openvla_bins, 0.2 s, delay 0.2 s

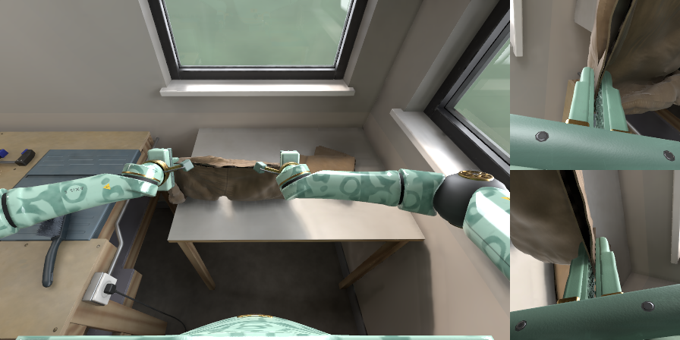R 96 -18 674, 1 -22 97, 0 -97 -22, 4. L -258 -25 666, -1 -24 97, -1 97 24, 4. Base. Head 0 48. Camera 766, 0 -67 -74

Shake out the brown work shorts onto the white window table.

128 128 128 128 128 128 14 128 128 128 128 128 128 0 128 128 128 128 128
